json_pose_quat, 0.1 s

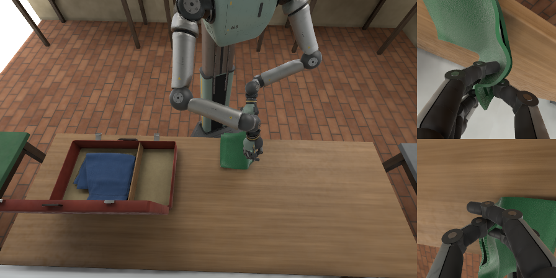R 559 -101 133, 28 10 -95, -34 -92 -20, 0, tips 0 4 141, 23 -16 138, 0 16 148, -23 7 142. L 396 -32 109, 71 -34 -61, 20 94 -29, 3, tips 0 8 144, 23 9 141, 0 -12 149, -23 2 143. Base. Camera 899 -513 1100, -47 21 -86, 40 92 1
{"right": {"position": [0.559, -0.101, 0.133], "rotation": [0.075, -0.971, 0.185, -0.131], "gripper": 0.000, "thumb": [0.000, 0.004, 0.141], "index": [0.023, -0.016, 0.138], "middle": [0.000, 0.016, 0.148], "ring": [-0.023, 0.007, 0.142]}, "left": {"position": [0.396, -0.032, 0.109], "rotation": [0.404, 0.029, 0.897, -0.178], "gripper": 0.003, "thumb": [0.000, 0.008, 0.144], "index": [0.023, 0.009, 0.141], "middle": [0.000, -0.012, 0.149], "ring": [-0.023, 0.002, 0.143]}, "base": [0.000, 0.000, 0.000]}

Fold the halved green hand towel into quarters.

{"right": {"position": [0.551, -0.119, 0.137], "rotation": [0.099, -0.969, 0.182, -0.133], "thumb": [0.000, 0.025, 0.124], "middle": [0.000, -0.009, 0.138], "ring": [-0.023, 0.005, 0.140]}, "left": {"position": [0.389, -0.047, 0.114], "rotation": [0.417, 0.101, 0.892, -0.143], "gripper": 0.000, "thumb": [0.000, -0.023, 0.123], "index": [0.023, 0.013, 0.138], "middle": [0.000, 0.014, 0.137], "ring": [-0.023, 0.013, 0.137]}}
